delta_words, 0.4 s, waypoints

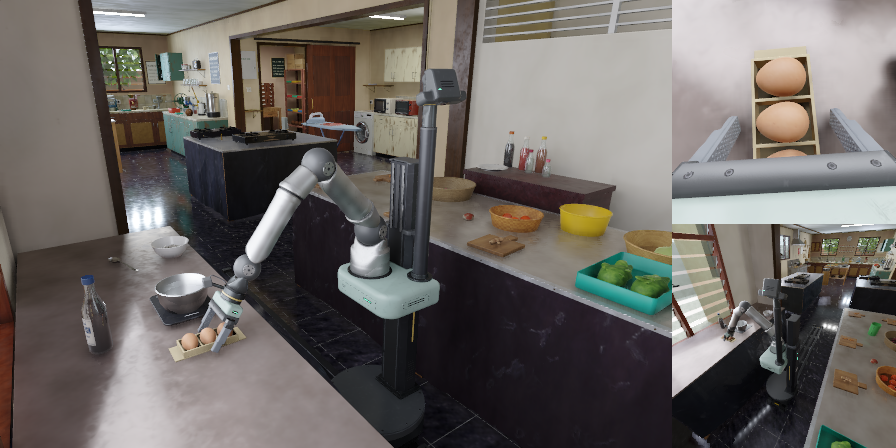R -360 693 1063, -48 82 -32, -56 0 83, 104. Base. Camera 712, 0 32 95, 100 0 0

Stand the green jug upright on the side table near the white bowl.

R right 37 up 127 away 65 open 6 B500500500
